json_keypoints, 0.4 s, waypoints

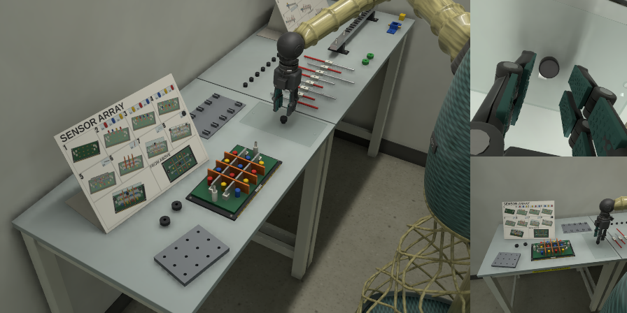R 585 -420 76, 0 0 -100, -93 38 0, 38. Camera 548 1049 1058, 11 -76 -64, -99 -15 1
{"arm": {"points": [584.3, -420.7, 195.7, 611.6, -431.5, 75.8, 557.9, -409.5, 75.6]}}

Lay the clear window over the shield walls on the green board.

{"arm": {"points": [582.9, -423.0, 148.5, 610.2, -433.4, 28.6, 556.5, -411.5, 28.5]}}
